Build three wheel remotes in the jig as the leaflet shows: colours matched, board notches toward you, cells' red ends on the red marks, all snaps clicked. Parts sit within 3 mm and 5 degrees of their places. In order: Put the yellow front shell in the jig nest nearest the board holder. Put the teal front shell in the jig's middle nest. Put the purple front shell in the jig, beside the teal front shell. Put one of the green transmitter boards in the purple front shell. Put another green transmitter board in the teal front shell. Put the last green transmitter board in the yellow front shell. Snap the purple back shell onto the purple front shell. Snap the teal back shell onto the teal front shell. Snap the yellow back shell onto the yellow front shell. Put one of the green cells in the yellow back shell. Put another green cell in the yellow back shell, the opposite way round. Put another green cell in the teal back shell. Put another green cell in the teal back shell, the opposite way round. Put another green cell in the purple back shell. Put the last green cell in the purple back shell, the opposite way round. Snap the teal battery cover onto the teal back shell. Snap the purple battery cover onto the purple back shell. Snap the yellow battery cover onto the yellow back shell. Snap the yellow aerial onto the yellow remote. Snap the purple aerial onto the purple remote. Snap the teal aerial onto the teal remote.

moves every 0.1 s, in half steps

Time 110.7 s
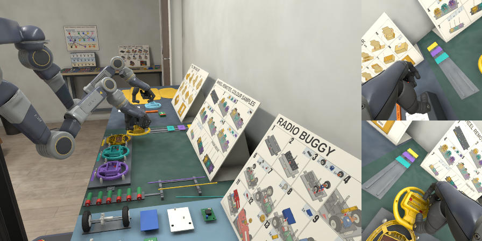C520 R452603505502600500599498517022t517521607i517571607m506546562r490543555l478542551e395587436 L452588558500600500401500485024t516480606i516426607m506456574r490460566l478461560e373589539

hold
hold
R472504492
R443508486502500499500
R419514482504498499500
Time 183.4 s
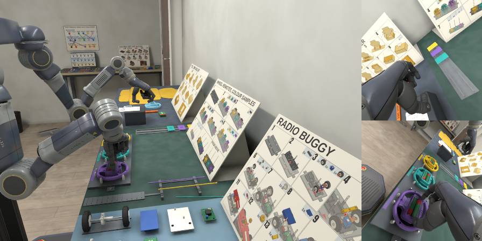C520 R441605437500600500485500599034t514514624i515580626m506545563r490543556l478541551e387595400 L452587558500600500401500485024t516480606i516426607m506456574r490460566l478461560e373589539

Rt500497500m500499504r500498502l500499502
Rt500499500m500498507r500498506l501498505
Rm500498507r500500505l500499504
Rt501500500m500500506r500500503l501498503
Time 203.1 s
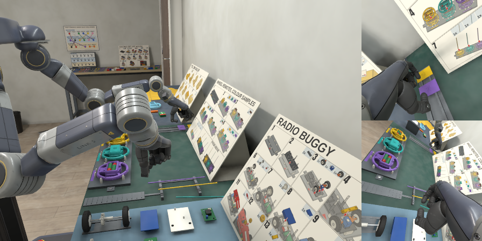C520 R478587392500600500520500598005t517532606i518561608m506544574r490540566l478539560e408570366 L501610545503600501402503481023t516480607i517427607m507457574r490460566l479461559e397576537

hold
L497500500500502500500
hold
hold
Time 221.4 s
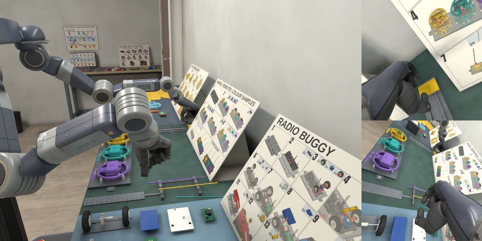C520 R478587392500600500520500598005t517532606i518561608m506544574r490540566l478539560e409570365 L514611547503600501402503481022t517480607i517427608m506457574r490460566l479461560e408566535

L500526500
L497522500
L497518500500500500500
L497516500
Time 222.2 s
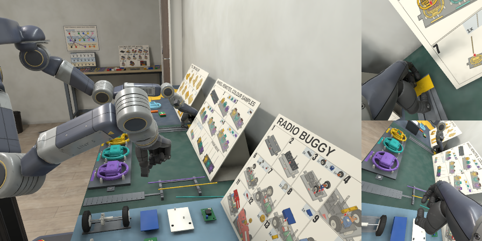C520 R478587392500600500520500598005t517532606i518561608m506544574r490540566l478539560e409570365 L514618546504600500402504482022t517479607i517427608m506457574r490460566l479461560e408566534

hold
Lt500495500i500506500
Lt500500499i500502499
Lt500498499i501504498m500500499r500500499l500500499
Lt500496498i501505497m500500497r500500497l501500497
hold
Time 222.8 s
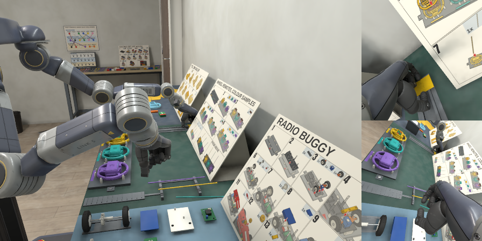C520 R478587392500600500520500598005t517532606i518561608m506544574r490540566l478539560e409570365 L514618546504600500402504482017t517477606i517432607m506457572r490460564l479461558e408566534

Lt501494498i501506498m500500497r500500497l501500497
Lt500496499i500504499m500500497r500500497l500500498
Lm500500497l500500498
Lm500500497r499499498l500499498
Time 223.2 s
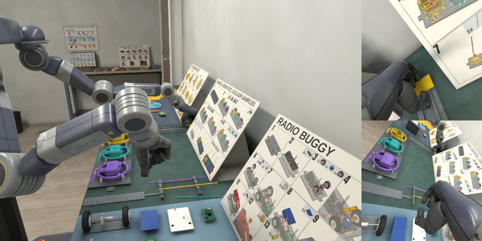C520 R478587392500600500520500598005t517532606i518561608m506544574r490540566l478539560e409570365 L514618546504600500402504482015t517475606i517432607m506457568r491460561l479461555e408566534

L498498501
L497490500
L496480501
L494472500
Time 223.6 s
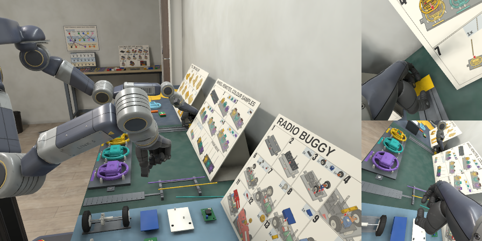C520 R478587392500600500520500598005t517532606i518561608m506544574r490540566l478539560e409570365 L514616546504600500402504482015t517475606i517432607m506457567r490459560l479460554e408566535

L490466498
L476456494
L460448487e473524515
L434462475e454542511
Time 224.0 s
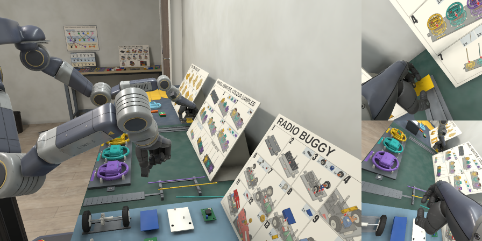C520 R478587392500600500520500598005t517532606i518561608m506544574r490540566l478539560e409570365 L509607545504600500402504482015t517475606i517432607m506457567r490459560l479460554e404570537

L410482466e438558501
L401496461
L399498462498498501500
L401500461
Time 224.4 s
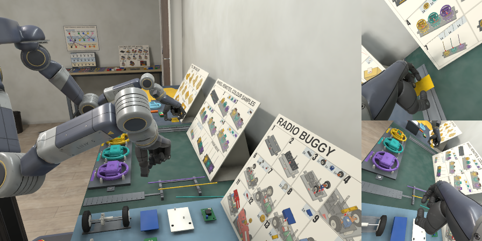C520 R477587392500600500520500598005t517532606i518561608m506544574r490540566l478539560e408570365 L489605537505600500402505481015t517475606i517432607m506457567r490459560l479460554e389583535

L401500461500500503500
L399500462
L399500462
L401502461
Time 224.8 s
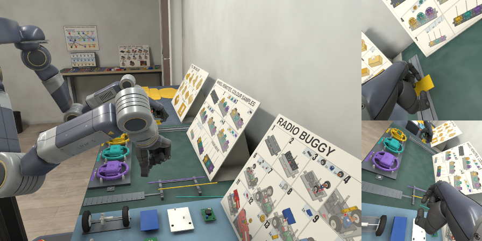C520 R478587392500600500520500598005t517532606i518561608m506544574r490540566l478539560e409570365 L468605528504600500402504481015t517475606i517432607m506457567r490459560l479460554e372593528

L402500462
L406500464
L413500466
L430500473500498503500
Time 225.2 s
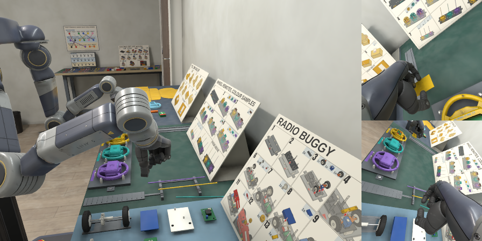C520 R477587392500600500520500598005t517532606i518561608m506544574r490540566l478539560e409570365 L449605520504600500402504481015t517475606i517432607m506457567r490459560l479460554e356597517

L450502482
L474502491500500500500
hold
hold
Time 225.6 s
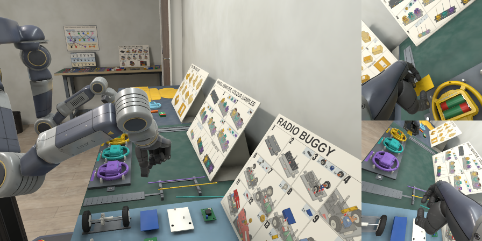C520 R478587392500600500520500598005t517532606i518561608m506544574r490540566l478539560e409570365 L442605518504600500402504480015t517475606i517432607m506457567r490459560l479460554e350598513

hold
L484500485
L467500468
L454502455
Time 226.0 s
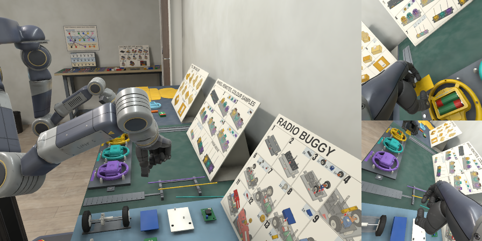C520 R478587392500600500520500598005t517532606i518561608m506544574r490540566l478539560e409570365 L439605514504600500402504480015t516475606i517432607m506457567r490459560l479460554e346597510

L451502452500502500500t501498499m500499500
L456504458
L467504470
L479506481
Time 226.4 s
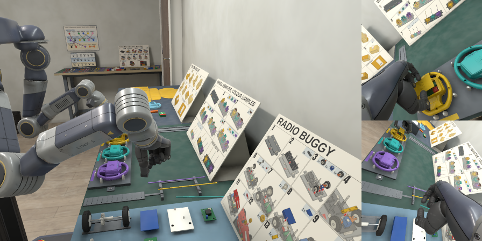C520 R477587392500600500520500598005t517532606i518561608m506544574r490540566l478539560e409570365 L430606505504600501402504481015t517475606i517432607m506456567r490459560l479460554e336596505

L489508491
L495512497
L497512500i500503499
L497508503t500499500i500501500
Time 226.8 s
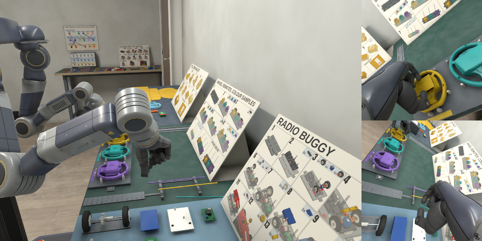C520 R478587392500600500520500598005t517532606i518561608m506544574r490540566l478539560e409570365 L429608504504600500402504481015t517475606i517432607m506456567r490459560l479460554e333595504

Lt500501500i500499500
Lt500503500i500498500
Lt500504500i500496500
hold
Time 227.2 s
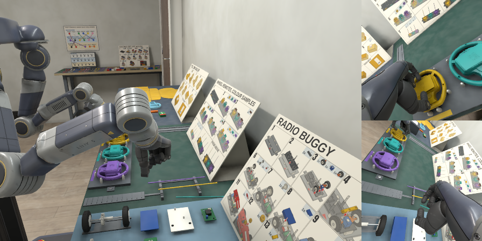C520 R478587392500600500520500598005t517532606i518561608m506544574r490540566l478539560e409570365 L429609504503600500402503481019t517477606i517430608m506456567r490459560l479460554e332595503

Li499497500m500500503r500500502l500500502
Lm500501505r500501503l500502503
L497498500m500500505r500502503
L497492500m500500504r500501503l501501503
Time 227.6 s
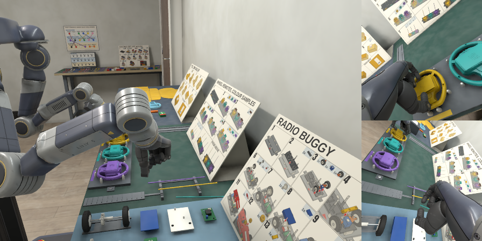C520 R478587392500600500520500598005t517532606i518561608m506544574r490540566l478539560e409570365 L429608504503600500402504481022t517479606i516427608m506457571r490460562l478461557e333595503

L498488501
L498490501m500500502r500500502
L498496501r500499502l500500501
hold
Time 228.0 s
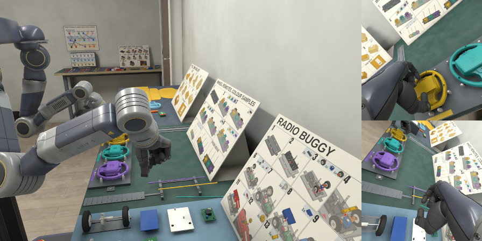C520 R478587392500600500520500598005t517532606i518561608m506544574r490540566l478539560e409570365 L429607504504600500402504481022t517479606i516427608m506456574r490460565l479461559e334595504

hold
Lt500496500i500504500
Lt500495500i500505500
Li500505500
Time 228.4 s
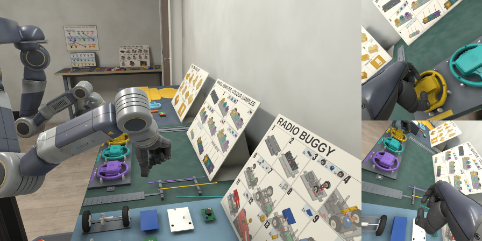C520 R478587392500600500520500598005t517532606i518561608m506544574r490540566l478539560e409570365 L429607504503600500402504481016t517475606i517431608m506456574r490460566l479461559e334595504

Li500504500
Lt500499500i500503500
Lt500498500
Lt500500499i500502499
Lt500495498i501507497m500500498r500500498l500499499
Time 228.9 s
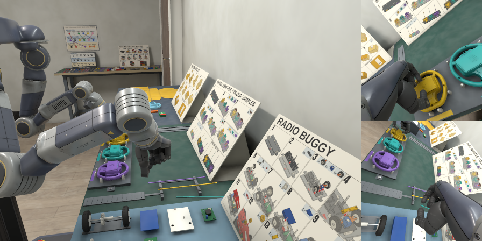C520 R478587392500600500520500598005t517532606i518561608m506544574r490540566l478539560e409570365 L429607504503600500402504481012t517473606i517434608m506456574r490460566l479461559e334595504

Lt500499499i500502499m499500500r500500499l500499500
L498506501500498503500t501495499i501504499m500500498r500500498l500500499
L498514501t500501501i499496502m500500501r500500501l501500501
L498516501500500503500
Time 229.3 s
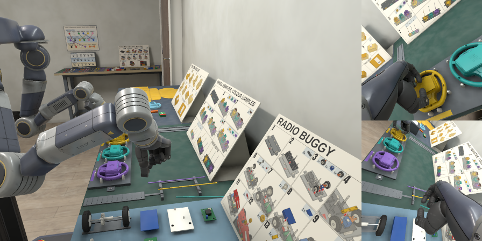C520 R478587392500600500520500598005t517532606i518561608m506544574r490540566l478539560e409570365 L429608504502600500402502480007t517469605i518438607m506456573r490460565l478461559e334595504

L497514500
L497518500t500503501m500500501
L498522501t500503502i499497502
Lt500503503i499496503
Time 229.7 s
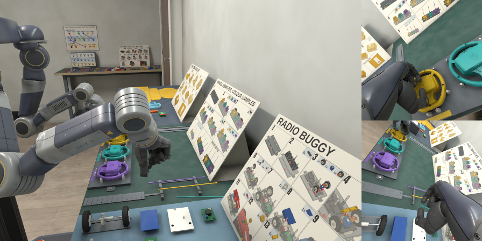C520 R477587392500600500520500598005t517532606i518561608m506544574r490540566l478539560e409570366 L429609504503600500402503480008t517470604i518437606m506457574r490460566l479461559e333595504

Lt500503503
Lt501504504i499495504
Li499494504
L496518501t501505504
L496510501t501505504i499493504
L497502500t500506505i498493505
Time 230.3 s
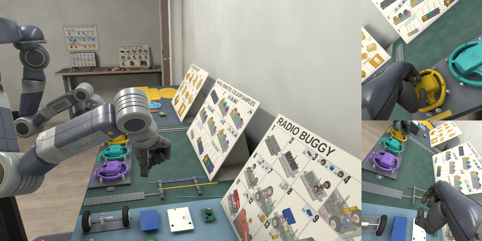C520 R477587392500600500520500598005t517532606i518561608m506544574r490540566l478539560e409570366 L429609504502600500402502480008t517470605i518436606m506457574r490460566l479461559e334595504

L497496500i498493504
L496492501t500510504i498489503
L496494501t500513503i498487501
Lt500512501i500496498
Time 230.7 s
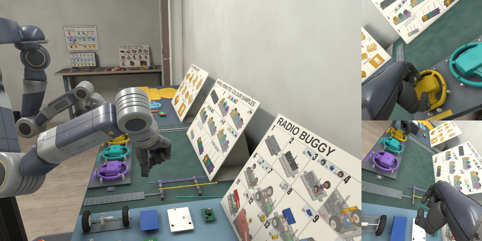C520 R478587392500600500520500598005t517532606i518561608m506544574r490540566l478539560e409570365 L429608504501600500402501480025t517480610i516424610m506457574r490460566l479461559e335596505

Lt499502497i500502497
Lt499496496i501504498
Lt499494497
Li500501500
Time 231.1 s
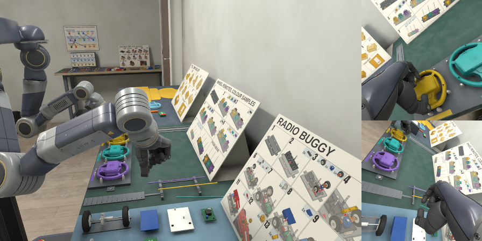C520 R478587392500600500520500598005t517532606i518561608m506544574r490540566l478539560e409570365 L429608504501600500402501481024t516481607i516426608m506456574r490460566l479461559e335596505

L497506503500500497500
L498510504t500498500i500504500
L497508503500500497500t501497500i501505500
Li501505500
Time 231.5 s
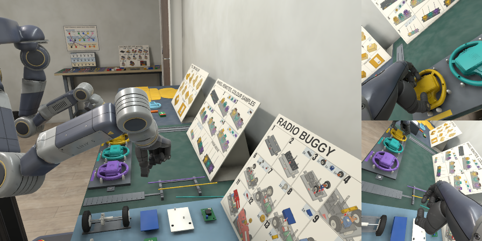C520 R478587392500600500520500598005t517532606i518561608m506544574r490540566l478539560e409570365 L429609504503600501402503481020t516478606i517430608m506456574r490460566l479461559e333595504

Lt501497500i501505500
L498500501i500501500
Lt500499499i500502499m500500499
Lt500497499i501504498m500500497r500500497l500500497
Li501505498
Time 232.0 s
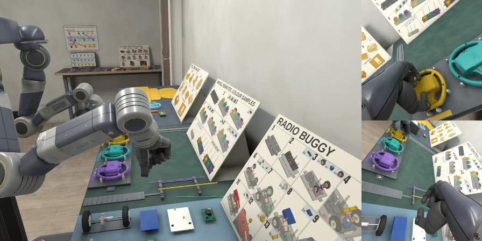C520 R478587392500600500520500598005t517532606i518561608m506544574r490540566l478539560e409570365 L429609504503600501402503481018t517477607i517431608m506456572r490460564l479461558e332595504

Lt500495499i501506498m500500497r500500497
L498498501m500500497r500500497l501500498
L498494501m500500497l501499498
L498492501m500500497r500500497l501499498
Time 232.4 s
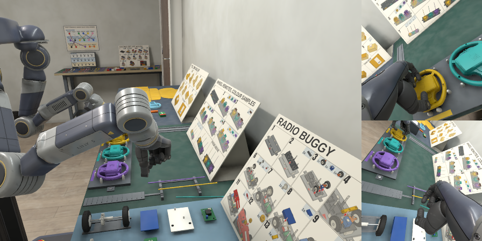C520 R478587392500600500520500598005t517532606i518561608m506544574r490540566l478539560e409570365 L429609504503600501402503481018t517477607i517432608m506456569r490460561l479460555e333595504

L498492501t500495498m500500497r500500497l500500498
hold
Lm500500497r500499497l500500498
hold
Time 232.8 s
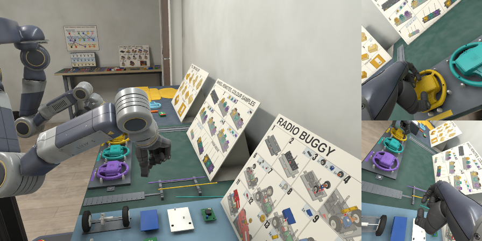C520 R478587392500600500520500598005t517532606i518561608m506544574r490540566l478539560e409570365 L429608504503600501402503481018t517477607i517432608m506456565r490459558l479460553e333595504

hold
L498504501m500499498r499499499l500499499
L498508501t500496498i500505498m500499499r500499499e495498488
L497506503500498500500t500499499i500502499r500499500e497500490
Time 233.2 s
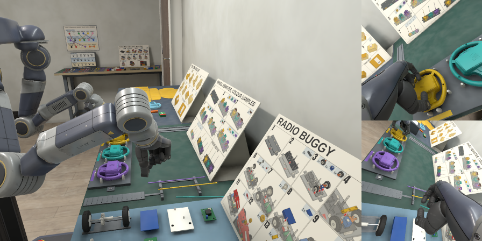C520 R478587392500600500520500598005t517532606i518561608m506544574r490540566l478539560e409570365 L429609504503600501402503480018t517477607i517431608m506455563r490458556l478459551e333595503

Lt500501500i500499500m500501501r500501501l500501501
Lt499503500i500498500
Lt499504500i500496500
Li500496500m500500502r500500501
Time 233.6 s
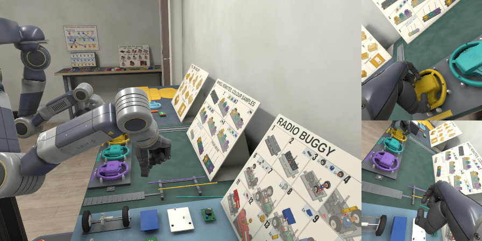C520 R478587392500600500520500598005t517532606i518561608m506544574r490540566l478539560e409570365 L429609504503600501402503480022t516480607i517428608m506456564r490459557l478460552e333595503

Lt500501500m500500504r500500502l501500502
Lt500499500m500500506
Lm500500506r500500504l501501505
Lm500500505l500501504
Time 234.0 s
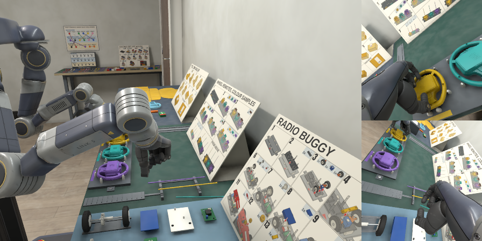C520 R478587392500600500520500598005t517532606i518561608m506544574r490540566l478539560e409570365 L429609504503600501402503480023t516480607i517427608m506457571r490459561l479461556e333595503

Li499500499l500501504
Lm500500502r500500502
Lr500500502
R500500503 L498498501m500500501r500500502
R514510517502496496500 L498486501r500500502
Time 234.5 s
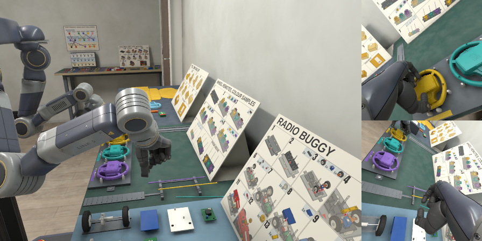C520 R478588392500600500519500598005t517532606i518561608m506544574r490540566l478539560e409570366 L429609504503600501402503480022t516479607i516427607m506457574r490459564l479461559e333595503

R532524531503490495500 L498474504500502500500
R548536543505484493500 L499474511500508500500
R558542553505480490500 L501478520498514501500r500500501
R562546557505480488500 L503480531498522501500
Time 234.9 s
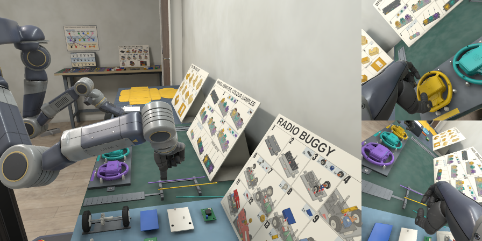C520 R490596402505600504506495600005t517532606i518561608m506544574r490540566l478539560e415568370 L429603507503600500401503487022t516479607i516427607m506457574r490460566l479461559e337596505

R564548556505480488500 L503478540500528503500
R558548553507482489500 L501478544500530503500
R552546548505484490500 L504478544500532500500
R538538536503488492500 L505478546500532500500
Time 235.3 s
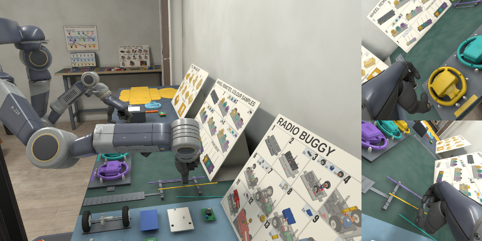C520 R502607413511599510493491599005t517532606i518561608m506544574r490540566l478539560e426563380 L430599516502600500401502511022t516479607i516427607m506457574r490460566l479461559e346598509

R525528523503492495500 L503478547500532503500
R510514512502496496500 L502480543500530503500
R501502504 L503480537500526500500
L501484528500520500500
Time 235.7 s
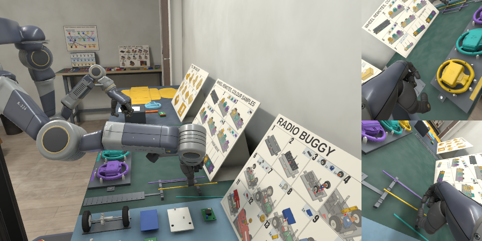C520 R505610415512599511490490599005t517532606i518561608m506544574r490540566l478539560e429560384 L431594525501600500405501532022t516479607i516427607m506457574r490460566l479461559e356597517

L500490521500514503500
L499494511498508501500
hold
hold
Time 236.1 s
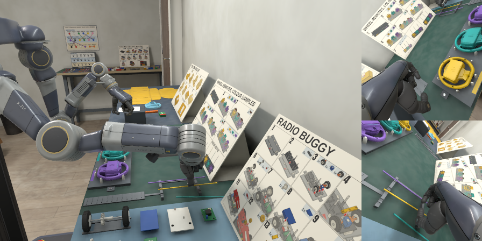C520 R505610415513599511490490599005t517532606i518561608m506544574r490540566l478539560e429560384 L431593527500600499407500536022t516479607i516427607m506457574r490460566l479461559e359597521

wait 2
Li500500501
Lt513493503i500492504m500500506r500500501l500500501
Lt537476501i501467508m498490531r499500517l500500505
Lt548456490i503449501m497447550r496474548l497492529
